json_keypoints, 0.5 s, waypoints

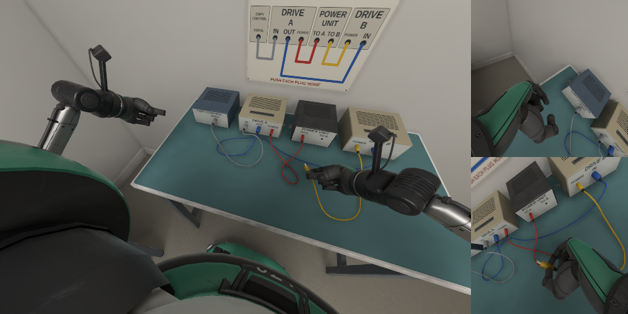R 410 -62 84, -1 83 -55, 73 -37 -57, 0, tips 18 35 106, 19 56 108, 7 45 62, -10 43 56, -22 42 51. L 422 419 173, 55 -57 -61, -38 -82 43, 12, tips 17 -28 106, 17 -66 108, 7 -44 74, -10 -40 66, -21 -39 60. Base. Head 22 48. Camera 118 29 501, 54 25 -81, 37 -93 -4
{"right": {"points": [411.2, -162.3, 150.2, 403.0, -58.6, 89.5, 417.9, -66.2, 77.9], "thumb": [17.7, 35.4, 105.9], "index": [18.5, 56.0, 107.9], "middle": [6.7, 45.5, 62.3], "ring": [-10.1, 42.7, 55.8], "little": [-21.9, 41.6, 50.7]}, "left": {"points": [356.1, 487.7, 246.6, 415.5, 405.7, 180.2, 427.7, 431.7, 166.5], "thumb": [16.8, -28.1, 106.2], "index": [17.4, -66.1, 107.8], "middle": [6.6, -43.8, 74.1], "ring": [-10.2, -39.9, 66.2], "little": [-21.3, -39.3, 59.5]}, "base": [0.0, 0.0, 0.000], "head": [0.384, 0.839]}

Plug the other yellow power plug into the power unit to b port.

{"right": {"points": [478.2, -171.6, 149.0, 489.4, -81.9, 69.4, 495.8, -96.1, 56.9], "thumb": [20.2, 52.1, 96.1], "index": [22.0, 40.4, 97.8], "middle": [6.7, 45.1, 62.8], "ring": [-10.6, 42.4, 55.4], "little": [-21.4, 41.4, 50.8]}, "left": {"points": [356.4, 487.7, 246.2, 415.8, 405.7, 179.7, 427.9, 432.2, 165.9], "thumb": [17.0, -28.2, 106.4], "index": [17.5, -65.3, 107.8], "middle": [6.6, -43.9, 74.3], "ring": [-10.3, -39.8, 66.2], "little": [-21.6, -39.3, 58.9]}, "base": [-0.1, 0.0, 0.000]}
